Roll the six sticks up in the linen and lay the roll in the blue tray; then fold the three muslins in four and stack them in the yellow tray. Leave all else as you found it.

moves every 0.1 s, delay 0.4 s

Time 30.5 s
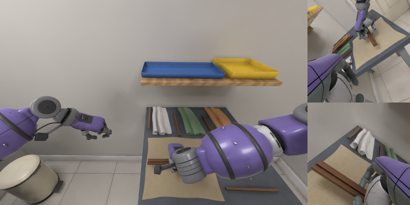C535 R519625316500600500500500600008t517530607i518562608m506544564r490542557e587542291 L443603331500599517402503483010t518471607i518435608m506457575r490460566e387560256 E500536

R505508500e499501500
R502508500e497501502
R502508500e497501502
R501506500e497501502
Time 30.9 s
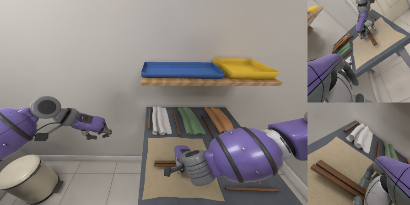C535 R526630317499600500500500600008t517530607i518562608m506544564r490542557e591542288 L443603331500599517402503483010t518471607i518435608m506457575r490460566e387560256 E500536

R500504500e497499502
Re498500501
hold
hold
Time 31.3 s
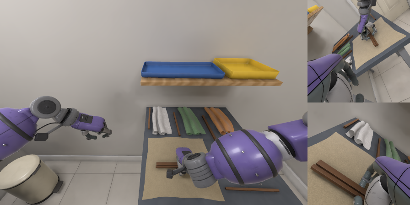C535 R528633317500600500500500600008t517530607i518562608m506544564r490542557e591542288 L443603331500599517401503483010t518471607i518435608m506457575r490460566e387560256 E500536

hold
hold
hold
Rt499501499
